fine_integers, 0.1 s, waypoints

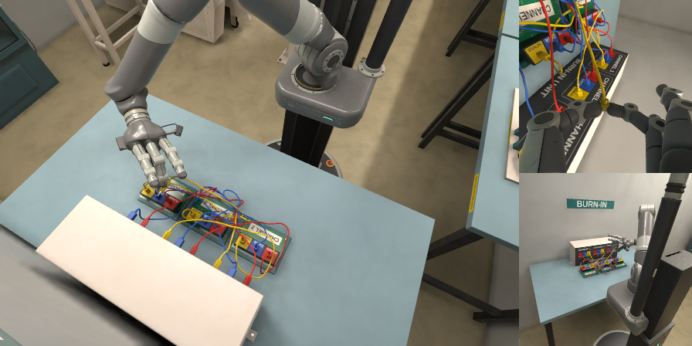R 600 -201 219, 61 74 -30, -2 39 92, 6, tips 0 -17 157, 30 94 176, 0 12 160, -30 94 176. Base. Camera 778 135 839, -44 -20 -87, -43 90 1
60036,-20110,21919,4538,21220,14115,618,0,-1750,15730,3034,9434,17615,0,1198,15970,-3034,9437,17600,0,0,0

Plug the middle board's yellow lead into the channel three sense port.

60654,-21708,18785,4909,21148,14123,0,0,-423,14980,3034,9538,17597,0,-740,14776,-3034,9391,17647,21,0,5
